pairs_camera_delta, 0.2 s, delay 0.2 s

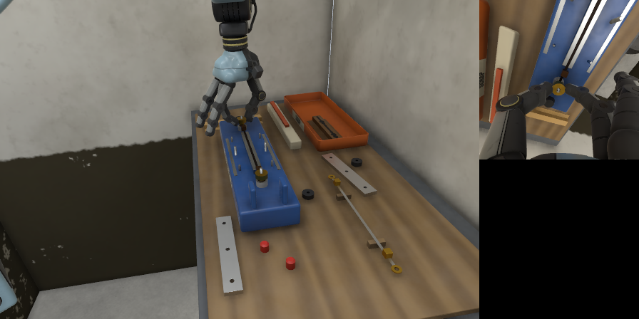R 3 -115 888, 7 86 50, -88 30 -38, 19, tips 0 -23 175, 30 104 172, 0 19 177, -30 105 171. Camera 455, -7 -86 -50

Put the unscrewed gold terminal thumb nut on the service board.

position x=+0 y=-4 z=-2 rotation rx=-1.9 ry=-23.2 rz=-13.6 grip=-15 thumb thumb_x=+0 thumb_y=+11 thumb_z=-4 index index_x=+0 index_y=-8 index_z=+4 middle middle_x=+0 middle_y=-15 middle_z=-6 ring ring_x=+0 ring_y=-10 ring_z=+5
